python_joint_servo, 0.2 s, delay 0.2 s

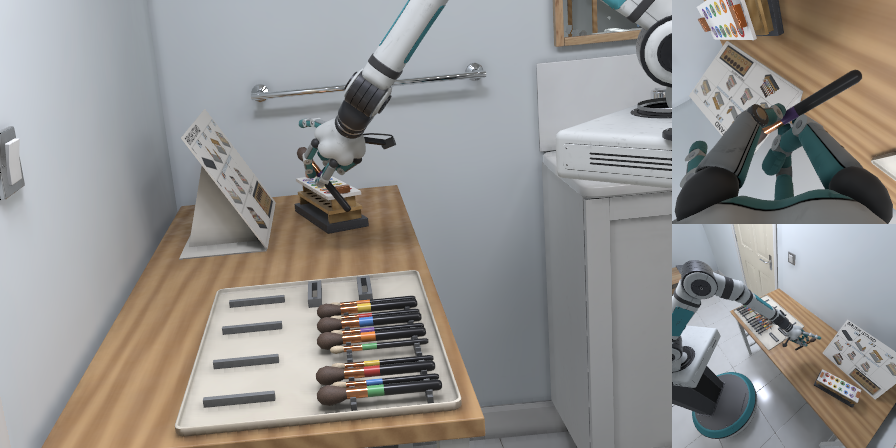R joints -32 38 103 -89 30 17, 691 247 177, 72 -14 -68, 2 98 -19, 17, tips 0 -10 149, -20 7 94, 10 17 149, -11 16 150, -110 -36 130. Torso joints 722. Base. Camera -679 1520 571, 70 -66 -26, -70 -71 -10
arm.servo_j([-0.557, 0.665, 1.805, -1.556, 0.520, 0.295])
arm.gripper.move(0.017)
arm.move_thumb(0.000, -0.010, 0.149)
arm.move_index(-0.020, 0.007, 0.094)
arm.move_middle(0.010, 0.017, 0.149)
arm.move_ring(-0.011, 0.016, 0.150)
arm.move_little(-0.110, -0.036, 0.130)
torso.move(0.722)
base.move(0.000, 0.000, 0.000)

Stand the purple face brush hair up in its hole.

arm.servo_j([-0.422, 0.768, 1.686, -1.873, 0.589, 0.577])
arm.gripper.move(0.002)
arm.move_thumb(0.000, -0.003, 0.145)
arm.move_index(-0.020, 0.007, 0.093)
arm.move_middle(0.009, 0.012, 0.147)
arm.move_ring(-0.010, 0.011, 0.148)
arm.move_little(-0.111, -0.037, 0.129)
